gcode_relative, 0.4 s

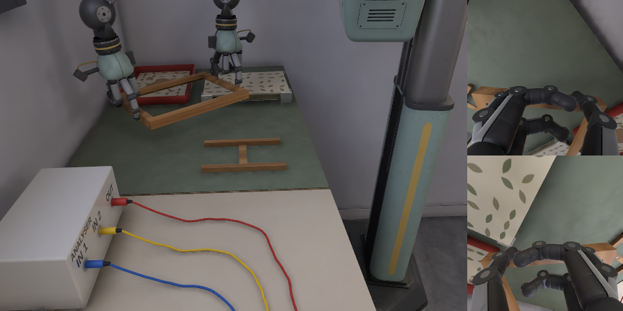R 442 25 105, 4 7 -100, -73 68 2, 90, tips 0 -56 145, 23 -22 97, 0 52 147, -23 -22 97. L 656 256 111, -7 -5 -100, 75 -66 -2, 90, tips 0 54 145, 23 22 98, 0 -54 147, -23 22 98. Base. Camera 218 1078 497, 17 -84 -52, -98 -17 -4

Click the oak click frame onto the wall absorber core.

T1 G91 G1 X0.4 Y0.1 Z-0.2 A0.0 B0.0 C0.0 S90.0
T2 G91 G1 X0.3 Y0.1 Z-0.3 A0.0 B0.0 C0.0 S89.7
M100 (base) -40.7 17.9 -12.5
